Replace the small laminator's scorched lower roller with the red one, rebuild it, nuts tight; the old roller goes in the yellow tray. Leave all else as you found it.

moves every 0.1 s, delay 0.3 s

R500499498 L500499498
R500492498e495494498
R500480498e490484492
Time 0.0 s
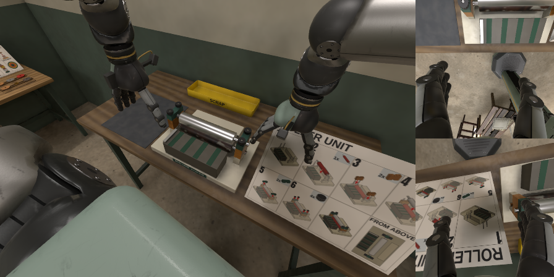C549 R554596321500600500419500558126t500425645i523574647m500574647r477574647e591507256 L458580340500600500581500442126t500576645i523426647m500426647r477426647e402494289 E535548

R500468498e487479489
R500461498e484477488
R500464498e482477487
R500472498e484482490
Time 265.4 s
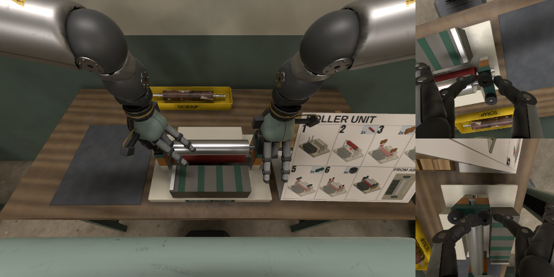C555 R544609311500600500516500401030t500475645i523602629m500522646r477600631e608505287 L467607311500600499403500525030t500525645i523401632m500477647r477398629e400509293 E500555

Rt500521492i500494505m500470486r500495504 Lt500491497i500505504m500513495r500508506
Rt500519493i500494505r500494504 L500499499t500491497i500506504m500513495r500507505
R500499499500503500500t500517494i500494505m500475489r500494505 L500499499500504500500i500506504m500513496r500507505
R500499499500522500500t500515494i500493505m500477490r500493505 L500499499500523500500i500506504r500507504e503495499
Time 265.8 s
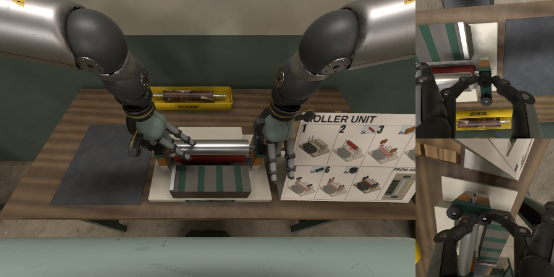C555 R544609311500600500526500403023t500479644i523600631m500519646r477598633e608505287 L467607311500600500401500514023t500522645i523403634m500481646r477400632e399510294 E500555

R500499499500543500500t500514495i500493505m500479491r500493504 L500499499500543500500t500493498i500507504m500510497r500507504
R500499499500553500500t500512496i500493504m500481493r500495503e500503502 L500499499500553500500t500494499i500507504m500508498r500507504
R500499499500554499500i500493504m500482493r500497502 L500499499500554500500t500493498m500510497r500507504
R500499499500555499500t500511496i500493504r500495502 L501499499500555500500t500491497i500505503m500511496r500506503e504495499
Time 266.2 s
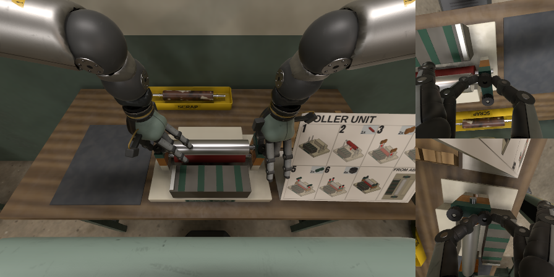C555 R544609311500600500513500401021t500480644i523593637m500518646r477591638e608505287 L467607311500600500404500528023t500521645i523410639m500481646r477409638e400509293 E500555

R500500499501555500500i500493504m500483494r500496502 L501499499500555500500i500504502r500506503
R500499499501555500500t500510497i500494503m500484494e501504502 L501499498500555500500m500512496r500505503e504495498
R500499499500555500500r500496502 L501499498500555500500
R500500500500555500500i500497501m500485494e500504503 L501499498500555500500i500502501
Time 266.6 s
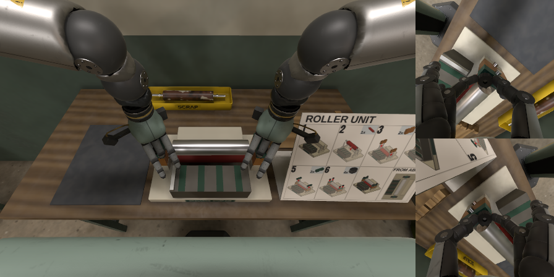C555 R544609311501600500438500422022t500480644i523585642m500519646r477586642e609507288 L467607311500600500453500588023t500522645i523417643m500482646r477417642e401507292 E500555

R500500500500554500500t500510497i500498501m500485495 L501499498499554500500
R500499499500555500500t500509497m500486495r500498501 L501499498499555501500i500502501m500510496e505495499
R501499499500554500500t500507498m500489497e500504502 L501500497500554500500t500493498i500501500m500508498
R501500499500555499500t500503499m500496499r500500499 L501499497500555500500t500498499i500499500m500503499
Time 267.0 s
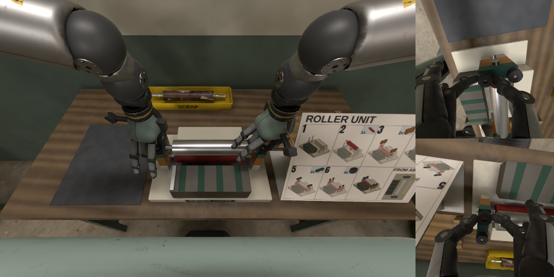C555 R544609311500600500400500493022t500479644i523579645m500518646r477580644e609508288 L467607311500600500533500594023t500522645i523420644m500482646r477422645e401506291 E500555

R500500500500550499500t500499500i500501500m500500499r500501500 L500499497500550500500t500501500m500501500e503496499
R500500499500531500500m500501500 L500500497499532500500m500500499
R500499498500508500500r500501500 L500499497500508500500t500501500m500499500
R500499499500479500500t500499500m500502500e498497499 L500499498500479500500t500502500
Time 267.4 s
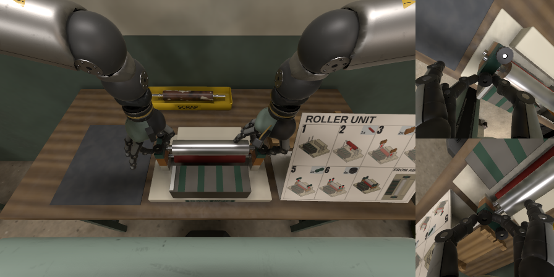C555 R544609311500600500427501568022t500479645i523578645m500519646r477578645e610510289 L467607311500600500592500540024t500522645i523421645m500481647r477422645e402504291 E500555

R500499499500457500500t500497500m500503500 L500500499500457500500t500504500m500497500
R500500499500447500500t500495500m500504500e498496498 L500500499500447500500t500505500i500493496m500494500r500492496e500504503
R499500499500446501500 L500499499500446500500i500490494m500495500r500486492
R500499498500445501500t500498500i500507496m500503500r500508496e498496499 L500499499501445500500t500502500i500483489r500486492
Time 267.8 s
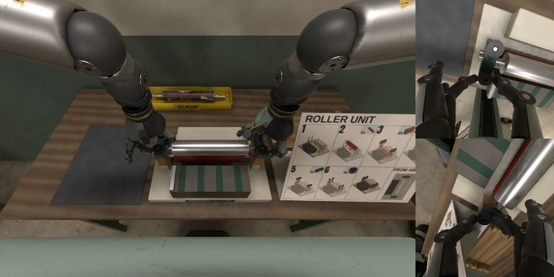C555 R544609311500600499437501578025t500477645i523579645m500520646r477580645e610510290 L467607311500600500597500526026t500524645i523420645m500480646r477422645e402503290 E500555

R500499498500446500500t500499500i500515491r500513492 L500499499501446500500i500486490r500487491
R500499498500446500500i500516490r500517489e497495499 L500500499500446500500i500488491m500499500r500488491e500504503
R500500499500446500500i500515489r500514490 L500500499500446500500i500495496r500490492
R500499499500446501500t500499500i500510492r500511492 L501499499500446500500i500496497
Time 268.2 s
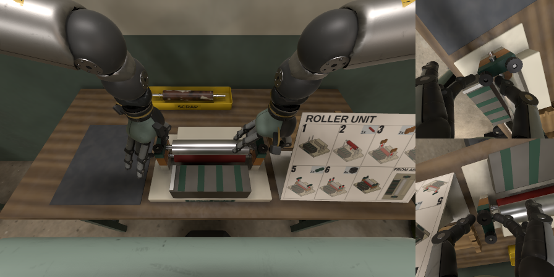C555 R544609311500600500400500508033t500473645i523580645m500524646r477581644e609509289 L467607311500600500547500588035t500528645i523410639m500475647r477411639e401505291 E500555

R500499499500446501500i500507494r500506495e498496498 L501499499500446500500i500497497e499505503
R500499499500445500500 L500500499500445500500
R500499499501446500500t500502500i500503498m500499500r500502498 L500499499501446500500t500498500i500497497m500502500r500499499e499503502
R500499499500446501500t500505500m500496500 L500499499501446500500t500495500m500505500
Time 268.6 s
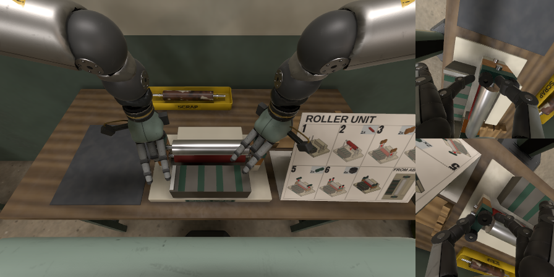C555 R544609311500600500426500433035t500473645i523598633m500525646r477599633e609507288 L467607311500600500469500595036t500528645i523400632m500474647r477399630e401507292 E500555

R500499499500449501500e498496498 L500499499500450500500
R500500499500468500500t500505500m500496500 L500500499500468500500t500495500m500505500
Rt500501500m500500501 Lt500498499i500497497m500503499
Rt500506499i500499501m500492498r500501499 Lt500491498i500499499m500513496r500503503
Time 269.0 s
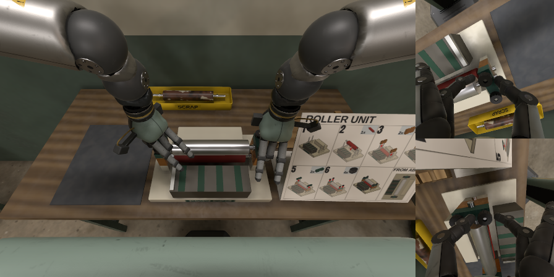C555 R544609311500600500498500400033t500474645i523603629m500524646r477600631e608506287 L468607311500600500409500542033t500527645i523401632m500476647r477398629e400509293 E500555

Rt500513496i500496503m500481493r500499501 Lt500498500i500497497m500501500r500499500
R500499499501504500500t500520492i500493506m500470486r500496504 L500499499500504500500t500493498i500498498m500510497r500502502
R500499499501523500500m500473488r500493505 L500499499500523500500t500487495i500501500m500520492r500504503e501497499
R500499499500543500500t500516494i500494505m500476490r500493506 L500499498500543500500t500484494i500504503m500524490r500507506
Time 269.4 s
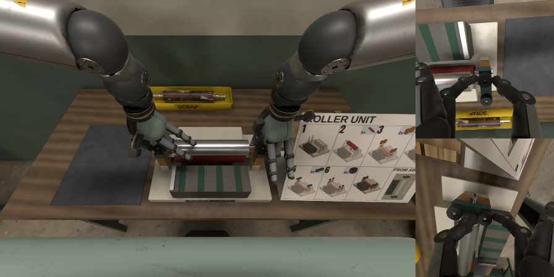C555 R544609311500600500526500404026t500478645i523603629m500521646r477600631e607504287 L467607311500600500401500514024t500522644i523401633m500481646r477398629e400510294 E500555

R500499499500553500500t500514495i500494505m500479492r500493505 L500499498500553500500t500486495i500505504m500520492r500507506e502496498
R500499499500555500500t500512496i500493505m500482493r500493504e500503502 L500499499499554500500t500487496i500504503m500518493r500506504
R500499499500554500500t500511496m500483494r500494504 L500499499500554500500t500489496m500515494r500505503
R500499499500555500500t500510497m500484495r500494503 L500499498500555500500t500490497i500502501m500513495r500504503e503496499
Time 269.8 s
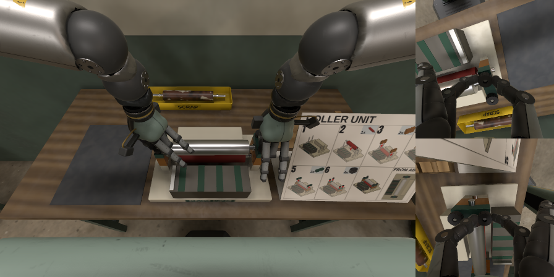C555 R544609311500600500494500400021t500480644i523596635m500518646r477594636e608505287 L467607311500600500411500546021t500521644i523406636m500483646r477404635e400509293 E500555

R500499499500555499500m500485495r500494503 L500499498500555500500t500491497m500512496r500506504
R500499499500554499500t500509497m500486495e499503503 L500499498500555500500t500492497i500502501m500511496e503495499
R500499499500554500500m500487495r500495502 L500499498500554500500t500492498i500504502m500510497r500502501
R500499499500554500500t500508497m500488496r500495502 L501499498500554500500i500505503m500509497
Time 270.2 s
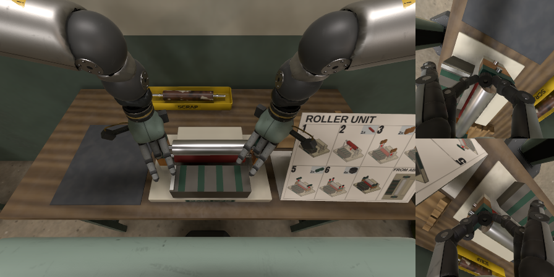C555 R544609311500600500422500437022t500480644i523587641m500519646r477586641e609507288 L467607311500600500473500596021t500521645i523410639m500483646r477410639e401507292 E500555

R500499500500554500500t500507498m500489497e500503502 L501499498500554500500t500492498i500505503r500501500e504496498
R500499500500554499500t500505499i500502499m500492498r500499501 L501500498499554500500t500494498m500506498
R500499499501554499500t500502499i500501500m500497499r500501500 L501500498500555500500t500499499i500499499m500503499r500501500e505495499
R501500499500550500500t500501500m500501500r500502499 L500500498500551500500t500501500i500497498m500501500r500499500
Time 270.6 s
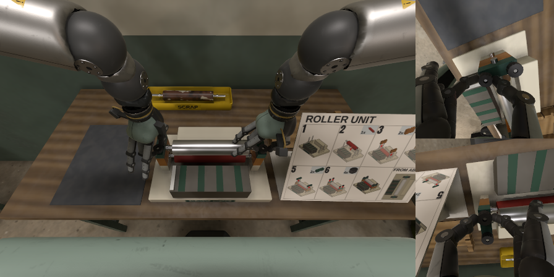C555 R544609311500600500401500514022t500480645i523586642m500519646r477580644e610510289 L467607311500600500552500585022t500522645i523414641m500483646r477414642e401506291 E500555

R501500499500531500500t500500499i500499500 L500499497500531500500m500500499
R501499499500508500500m500501500 L501499497500508500500t500501500m500499500
R500499499500480500500t500499500m500501500e497496499 L500499498500479500500t500501500
R499499499500457500500t500497500i500504497m500503500r500502499 L500500499500457500500t500504500m500498500
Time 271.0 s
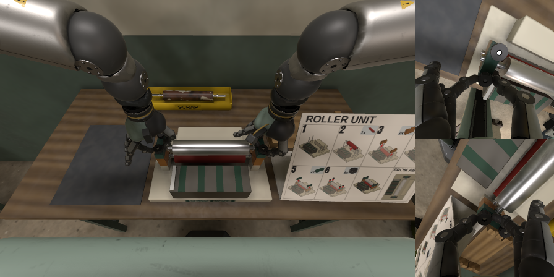C555 R544609311500600500440500580024t500478645i523587642m500519646r477579645e610511290 L467608311500600500597500523023t500522645i523415642m500481646r477415642e402503290 E500555

R499499499500447500500t500495500i500506496m500505500r500509496 L500500499500447500500t500505500i500494496m500495500r500495496e500504503
R499499499500445501500i500512492m500504500r500513493 L500499499500445500500t500504500i500489493r500490492
R500500498500445501500i500518488r500513491e498495498 L500499499500445500500t500502500i500488491m500496500r500489492
R500500498500445500500i500515489r500510492 L500500499500445500500i500490492r500488491
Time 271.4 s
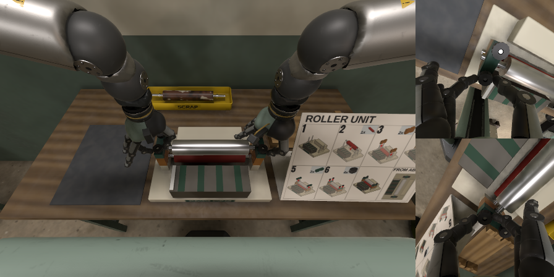C555 R544609311500600499424501565027t500477645i523582645m500522647r477580644e610510289 L467607311500600500590500544027t500524645i523414641m500480646r477414642e402504291 E500555

R500499498501445500500r500510492 L500500498500445500500e500504503
R500499499500446501500i500505496r500507495 L500499499500446500500i500493494m500499500r500495496
R501499499500445500500e498496498 L500499499500446500500
R500500499500445500500r500502498 L500499499500445500500i500496496r500498498
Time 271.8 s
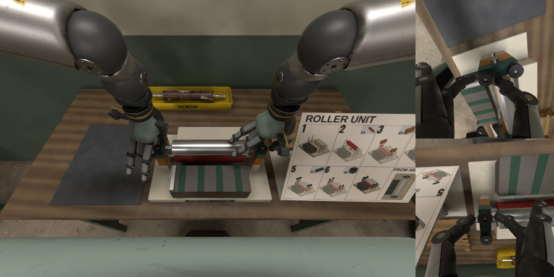C555 R543609311500600500401500488035t500473645i523593637m500525647r477594636e609508289 L467607311500600500528500596035t500528645i523403634m500475646r477403634e401506292 E500555

R500499499500445500500i500504497e497495499 L500500499500445501500i500498498e501503503
R500499499500446501500t500501500i500507493m500498500r500502499 L500499499501445500500t500498500m500501500
R500499499500445501500t500504500m500495500e498495498 L501499499501445500500t500495500m500504500
R500500498501449500500 L500500499500449500500r500498498
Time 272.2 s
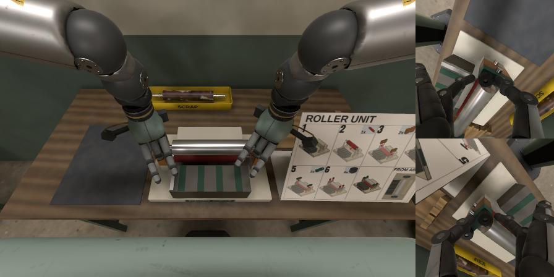C555 R544609311500600500441500419035t500473645i523595636m500525647r477601630e608507288 L467607311500600499450501587036t500528645i523398630m500474646r477398630e400508292 E500555

R500499499501469500500t500504500m500495500 L500500499500469500500t500495500m500504500
R500499499500489500500t500502500m500499500 L500499499t500499500m500501500
Rt500505499i500504497m500492498r500498502 Lt500494498i500502502m500508498r500498498
Rt500512496i500501499m500481493r500494505 Lt500487495i500506505m500518493r500501501
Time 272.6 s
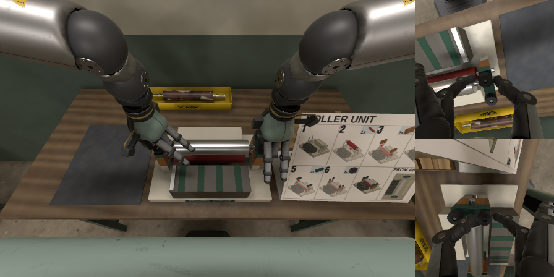C555 R544609311500600500517500401030t500475645i523598633m500522647r477603629e608505287 L467607311500600500403500524030t500524645i523397629m500477646r477400631e400510294 E500555

R500500499500504500500t500518493i500497502m500472487 L500499499500504500500t500480492m500528488r500504503
R500500499500523500500t500516494i500493505m500475488r500494505 L500499499500523500500i500506505m500526488r500506505e503496499
R500499499500543500500t500514495i500494505m500477490r500494505 L500499499500543500500t500481492i500506505m500526488r500507505
R500499499500552500500t500513496i500493505m500479492r500494505e500503503 L500499498500552500500t500482493i500506505m500524489r500507505e503495498
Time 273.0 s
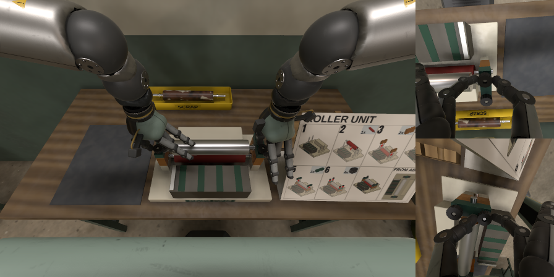C555 R544609311500600500526500404023t500478644i523600632m500519646r477601630e608505287 L467607311500600500401500515023t500522645i523399631m500481645r477401632e400510294 E500555

R500499500500555499500t500512496i500493504m500481492r500493505 L500499498500554500500t500483494i500507505m500522491
R500499500500555499500i500494504m500481493r500494504 L501499498500555500500t500484494m500521491r500506504
R500499499500554500500t500510497i500493504m500482493r500497502e501504502 L501499498500554500500t500485495m500520492e504495499
R500499499501554500500t500509497i500493504m500484494r500496502 L501499498500554500500t500485495i500503502m500518493
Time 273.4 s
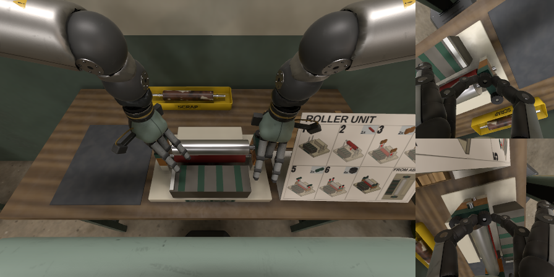C555 R544609311500600500474500404021t500480644i523593637m500518646r477594636e608506287 L467608311500600500422500563020t500521644i523406637m500483645r477408638e400508293 E500555

R500499499501554500500t500508498i500495503m500485495r500496502 L501499498500554500500t500486495i500503502
R500499500500554500500i500496502m500486495e500504502 L501499498499555500500m500517494e504495498
R500499500500555500500t500507498m500487496r500496502 L501499498500555501500t500487495i500501500m500515494r500501500
R501499500500555499500t500507498m500488496r500495502 L501499498500555500500t500487496m500515495
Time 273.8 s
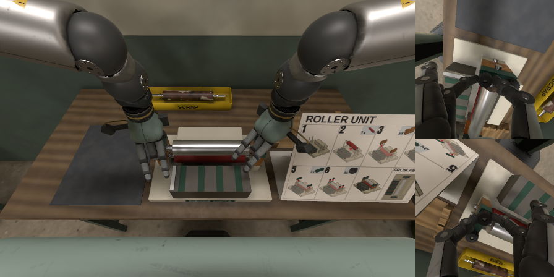C555 R544609311500600500411500454021t500479644i523584642m500518646r477588640e609508288 L467608311500600500493500600021t500521645i523411640m500483645r477414642e401507292 E500555

R501500500500554500500t500505498m500492497r500497502e500504503 L501499497499554500500t500491497m500511496e502496499
R501500499500555500500t500502499i500501500m500497499r500501500 L500499497499555500500t500497499i500499500m500504499r500499500
R501499499500550500500t500499500m500501500r500503498 L500499497500551500500t500501500i500500501m500500499
R500500499500531500500 L500499497500531500500m500499500
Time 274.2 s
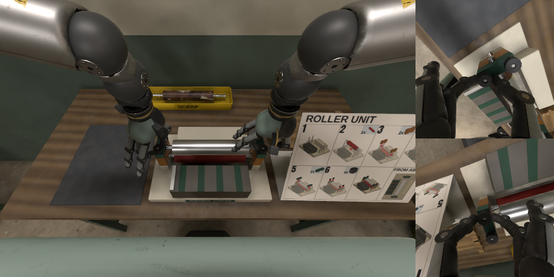C555 R544609311500600500406500533022t500479645i523581644m500518646r477583643e610510289 L467607311500600500568500573021t500521645i523414642m500482645r477415642e402505291 E500555

R500500499500508500500t500499500m500501500 L500499498500508500500t500501500i500501501
R500499498500479500500t500499500m500501500e497496499 L500500499500479500500t500501500m500499500e502499500
R500499498500457500500t500497500m500503500r500501500 L500500499500457500500t500503500m500497500
R499499498501448500500t500495500i500507496m500506500r500506497 L500499499500448500500t500505500m500496500
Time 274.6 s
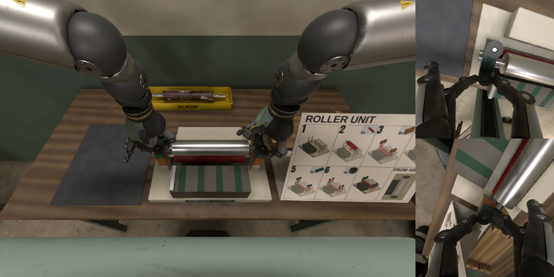C555 R544609311500600499447500585024t500478645i523582644m500519646r477583642e610512290 L467608311500600500599500514024t500523645i523413642m500481646r477414642e402504291 E500555

R499499499500445500500i500510494m500506500r500512493e496495499 L500499499500445500500t500505500e499505503
R500499499500446500500i500516489r500513491 L500499499501446500500t500503500i500498499r500499499
R500499499500446500500m500502500r500511492e498495499 L500499498501446500500t500501500i500492494m500498500r500491494
R500500498500445500500i500510492 L500500498500445500500i500493495r500492494
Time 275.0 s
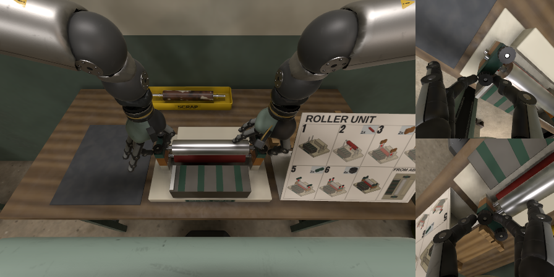C555 R544609311500600500412500548030t500475645i523583644m500523646r477586641e610510289 L467607311500600500579500562029t500525645i523415642m500478646r477414642e402504291 E500555

R500500499500446501500i500507494e498496499 L500500499500447500500i500488491m500498501r500487490e500504504
R500500499500446501500r500504496 L501500500500446500500i500490492
R500499499500447500500 L501499499500446500500i500491492
R500499498500446500500e497496498 L500499499500446500500i500494495r500494495e499504502
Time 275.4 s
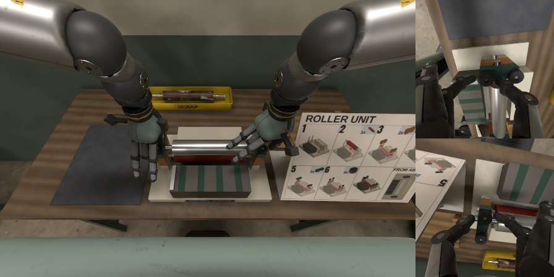C555 R544609311501600500405501468037t500472645i523598633m500526647r477599633e609508289 L467607311500600500508500600034t500528645i523410639m500476646r477408638e401506292 E500555

R500499499500446500500t500501500m500498500 L500499499500447500500t500498500m500502500r500494494
R500499499500446501500t500505500m500495500 L500499499500446500500t500495500m500505500e500503502
R500499499500450501500 L500500499501450500500m500505500
R500499499501469500500m500495500 L500500499501469500500t500495500m500505500
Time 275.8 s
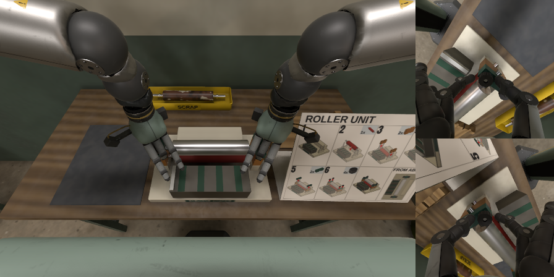C555 R544609311500600500459500409037t500472645i523602630m500526647r477599632e608506288 L467607311500600500433500574036t500528645i523399631m500474647r477403634e400508293 E500555

Rt500500501m500499500 L500500499500489500500t500498500m500504499
Rt500505499i500499501m500491498r500503497 L500499499t500492497i500502502m500513495r500498498
R500499499500500500500t500514495i500495504m500480492r500500499 Lt500486495i500506505m500522491r500501501
Rt500521492i500494505m500469486r500497502e498498499 Lt500489496i500507506m500517494r500504503
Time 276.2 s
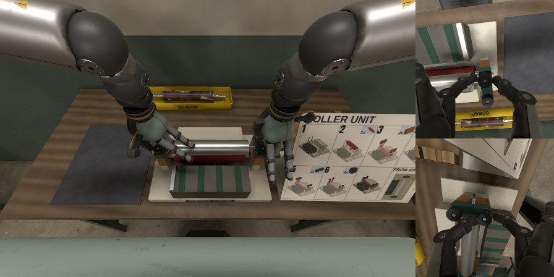C555 R544609311500600500525500403028t500476645i523602630m500522647r477599633e608505287 L467608311500600500401500516027t500524645i523397629m500479647r477402633e400510294 E500555

Rt500519492i500494505m500472487r500495504 Lt500489497i500507506m500517494r500505504
Rt500517494i500494505m500474489r500496503 Li500506505m500516494r500505504
R500499499500504500500t500515495i500494505m500478491r500497502 L500499499500504500500t500494498i500507505m500509497r500506504
R500499499500523500500t500513495i500493505m500479492 L500499499500523500500r500504503
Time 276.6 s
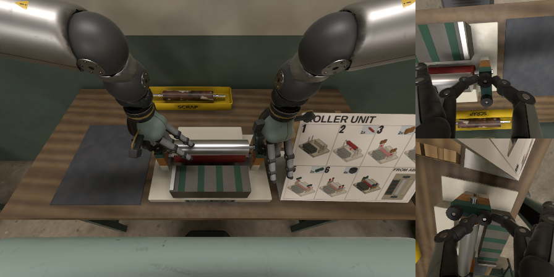C555 R544609311500600500527500404022t500479644i523598633m500519646r477595635e608505287 L467608311500600500401500514022t500522644i523402633m500482646r477404635e400510294 E500555

R499499499500543500500t500512496m500481493r500499500 L500499499500543500500m500508498e502495499
R499499499500553500500m500482493 L500499499500552500500t500494498i500503502m500509497r500502501
R500499499500555500500t500511496i500497502m500483493e500503502 L500499499500555500500t500492498i500504502m500511497r500501500
R500499499500554500500t500510497i500497502m500484494 L500499499500554500500t500491497m500513495
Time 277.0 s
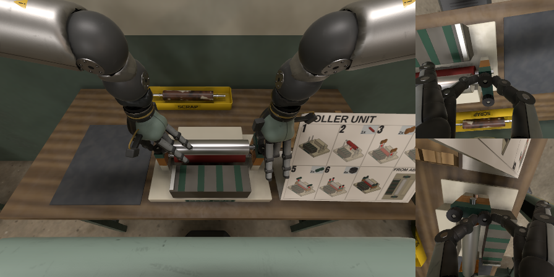C555 R544609311500600500513500401022t500479644i523592638m500519646r477588641e608505287 L467607311500600500404500529023t500522644i523409639m500481646r477411640e400510294 E500555

R499499499500554499500 L500499498500554500500t500489497m500515495r500503501e503495498
R500499500500555499500i500499500 L500499499500555500500t500488496i500504502m500516494r500505503
R500499500500554500500t500510497m500485495e500503502 L501499499500554500500i500505502m500516494r500507504e504495498
R500500500501555500500t500509497i500499500 L501499498500555500500t500489496i500505502m500515494r500506503
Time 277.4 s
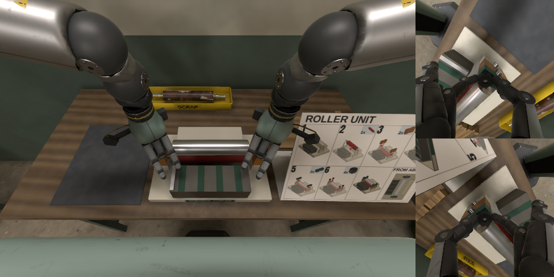C555 R544609311500600500438500422022t500479644i523588641m500519646r477584643e609507288 L467608311500600500453500588023t500522645i523414641m500482646r477412640e400508293 E500555

R500499500501555500500i500496502m500486495 L501499498500555500500i500504502m500514495r500503501
R500499500500554500500i500495503e501504503 L501499498499554500500t500490497i500503502r500502501e504495499
R501500500500554500500t500507498i500497502m500490497r500504498 L501499498500554500500t500492498i500502501m500510497r500501500
R501499499500555499500t500502499i500501499m500497499r500501499 L501499498500555500500t500498499i500500499m500504499r500500501
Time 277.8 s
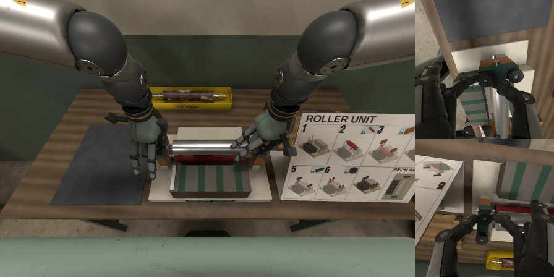C555 R544609311500600500400500493023t500479645i523586641m500519646r477584643e609508289 L467608311500600500534500594022t500522645i523419644m500482646r477418644e401506292 E500555

R501499499500550499500t500499500i500503498m500501500r500499500e500503502 L501499497500551500500t500501500i500498499m500500499r500499500e503496498
R501500500500532500500r500499501 L501499497500533500500i500498499m500500499
R501499499500508500500m500501500r500497502 L500499497500508500500t500501500m500500499
R500499498500479500500t500499500m500501500 L500499498500478500500t500501500m500500499
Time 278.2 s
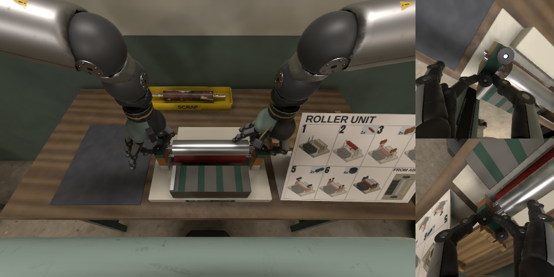C555 R544609311500600500426500568024t500478645i523582644m500519646r477586642e610511290 L467608311500600500591500541023t500522645i523422645m500481647r477420644e402504291 E500555

R499500499500457500500t500497500i500504498m500504500r500503499e497496500 L500499499500456500500t500503500m500498500
R499500499500447500500t500496500i500508495m500506500r500510494 L499500499500448500500t500504500m500496500
R499499498500446501500i500512492m500505500r500509494 L499500499500446500500i500496498m500495501r500496498e500503502
R500499498500446501500i500512492r500511492 L500499499500446500500i500488493r500489494
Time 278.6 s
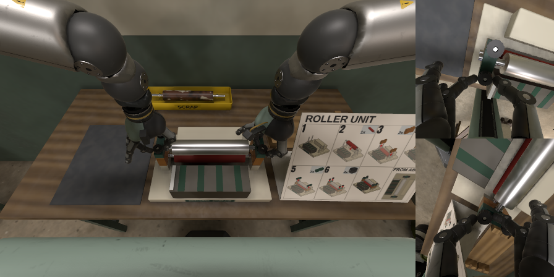C555 R544609311500600499437501578027t500477645i523585642m500521646r477583644e610511290 L467608311500600500596500527026t500524645i523420644m500480646r477419644e402503291 E500555

R501499498501446500500i500510492r500508494e497495499 L501499499500446500500i500486492r500485490
R500499499501445500500i500506495r500513490 L501500499500445500500i500487491r500487491
R499499499500446500500i500504497e497495499 L500500499500446500500i500489492m500499500r500489491e500504503
R500500499500446500500 L500499499500446500500i500492493r500492493
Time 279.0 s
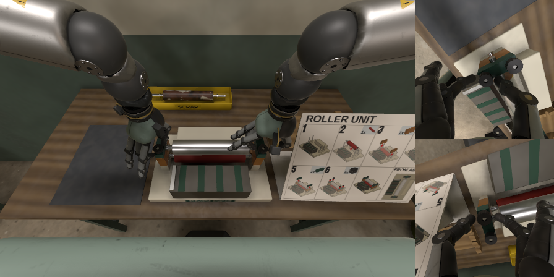C555 R544609311500600500400500509036t500473645i523596635m500526647r477590640e610509289 L467607311500600500548500588034t500527645i523416642m500476646r477415642e402505291 E500555

R500499499500446500500e498496498 L500499499501446500500i500494495
R500499499500445500500r500503497 L500499498501445500500r500496497
R500499499500445500500t500502500m500498500r500502498e498495498 L500499499500446500500t500499500m500502500e500504503
R500500499500445501500t500505500m500495500 L500499499500445500500t500495500i500499499m500505500
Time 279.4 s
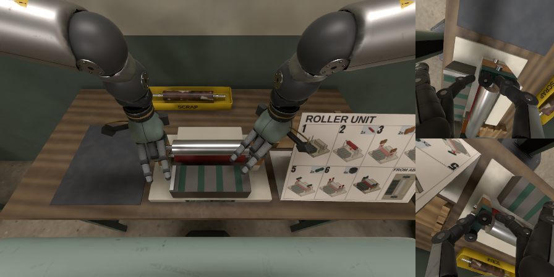C555 R544609311500600500425501433036t500473645i523601630m500527647r477600632e609507288 L467608311500600499469501595035t500528645i523401632m500475647r477401632e401507292 E500555

R500500499500450501500 L500500499500450500500
R500499499500469500500t500505500m500495500e498497499 L500500499500469500500t500495500m500505500e500502502
R500499499t500502499m500497499 L500499499500489500500t500499500m500502500
Rt500508497i500497503m500487496r500501499 L500499499t500494498i500501502m500510497r500502501
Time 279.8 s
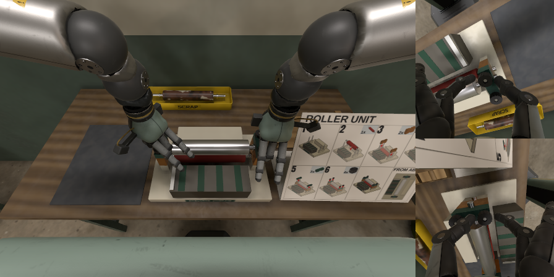C555 R544609311500600500499500400033t500474645i523603629m500525647r477600631e608506287 L467607311500600500409500541033t500527645i523398629m500476647r477397629e400509293 E500555

R500500498500500500500t500501500i500500499m500498500r500503498 Lt500499500i500499500m500501500r500501500
Rt500506498i500498502m500491497r500501499 Lt500497499i500500501m500505498
R500499499500504500500t500513496i500496503m500481493r500498501 L500499499500504500500t500491497i500504504m500513495r500503503
R500499499500523500500t500518493i500494505m500475489r500494505 L500499499500522500500t500486495i500507506m500522491r500504503
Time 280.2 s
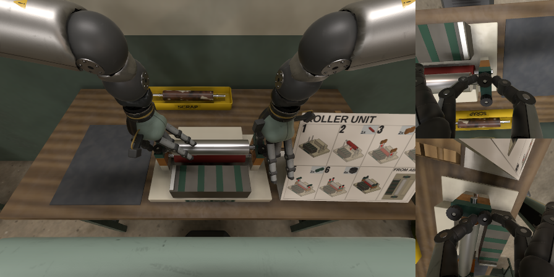C555 R544609311500600500526500403024t500479644i523602629m500520646r477600632e608505287 L467607311500600500401500514024t500523645i523398629m500481646r477398630e400509293 E500555

R500499499500543500500t500516494i500493505m500477490r500494505e500503502 L500499499500543500500t500486495r500506505e502497499
R500499499500552500500t500515495i500494505m500479492r500494505 L500499499500552500500i500506505m500520492r500506505
R500499499500555499500t500513496i500493505m500482493r500493505 L500499499500555500500t500488496i500506505m500518493r500507505e503495499
R500499499500555499500t500511496i500493504m500484494r500493505 L500499499500555500500i500506505m500516494r500507505
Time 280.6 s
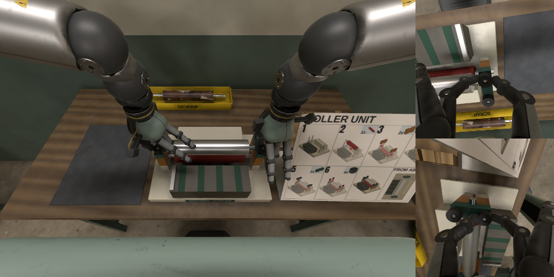C555 R544609311500600500512500401020t500480644i523598633m500518646r477598633e608505287 L467608311500600500404500529021t500521644i523400632m500482646r477400632e400509294 E500555

R500499499500554500500t500510497i500496503m500485495r500494504e500504502 L500499499500554500500t500489497i500505504r500507504
R500499499500554500500t500508497i500496503m500487495r500495503 L500499498500554500500t500490497m500515495r500507504
R500499499500554499500i500495503m500489496 L501499498500555500500i500502501m500514495r500507504e504494498
R500500500500554499500t500507498i500499500m500490497r500497502 L501499498500554500500t500491497m500512495r500507504
